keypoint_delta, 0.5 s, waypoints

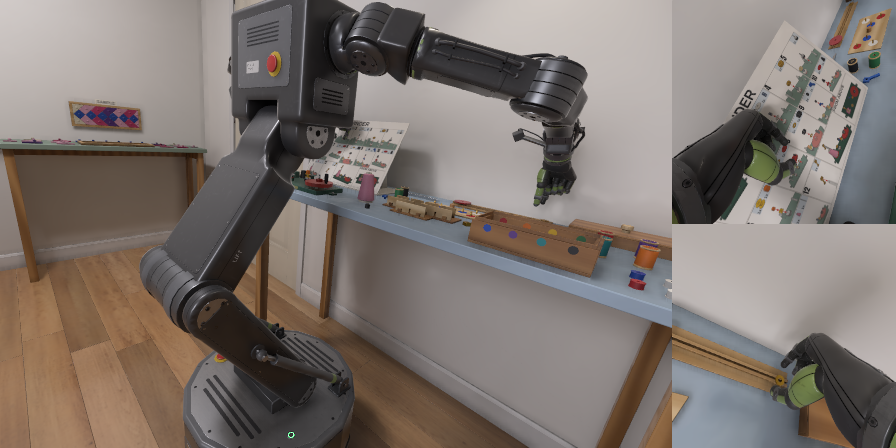R 613 134 878, -4 99 9, 78 -2 62, 19, tips 15 23 125, 15 71 126, 7 44 74, -10 40 66, -21 39 60. L 16 10 1318, 0 100 1, -99 0 -11, 13, tips 15 -27 124, 15 -67 125, 6 -44 74, -10 -41 66, -21 -40 60. Base. Camera 1005, 3 28 96, 100 -9 0

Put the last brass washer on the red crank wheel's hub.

R524531493506500506504500494t500500500i500499500m500500500r500500500l501500500 L500500500504500501495500500i500500500m500500500r500500500l500500499 B500500500
